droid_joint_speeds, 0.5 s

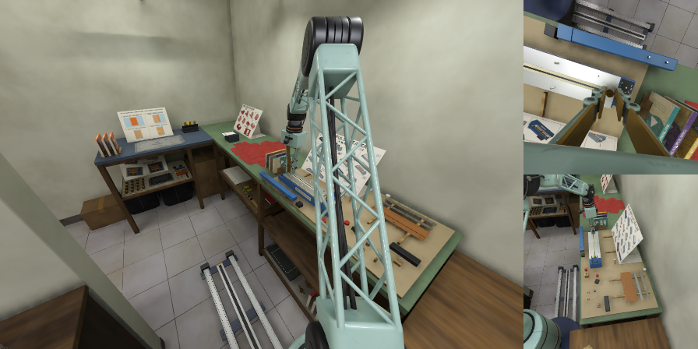R joints 34 41 84 0 55 47, 750 -486 105, -1 0 -100, 99 17 -1, 23. Torso joints 46. Base. Camera 56 161 648, 72 -45 -53, -53 -85 0

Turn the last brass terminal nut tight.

[0.05, 0.03, -0.06, 0.00, 0.03, -0.05, 0.88, 0.000, 0.000, 0.000, 0.004]
